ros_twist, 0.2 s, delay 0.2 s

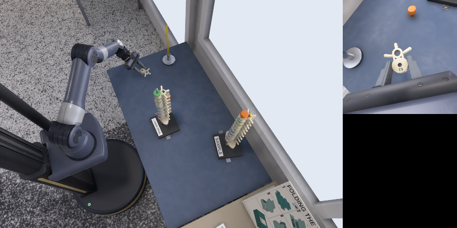R 526 371 92, 46 -46 -75, -71 -70 -1, 36. Base. Camera 382 -516 1287, 14 40 -91, 92 -40 -3

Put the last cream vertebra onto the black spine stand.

twist: {linear: {x: 0.001, y: -0.135, z: 0.189}, angular: {x: 0.03, y: 0.08, z: 0.30}}
gripper: {position: 0.026}
cmd_vel: {linear: {x: 0.000, y: 0.000}, angular: {z: 0.00}}
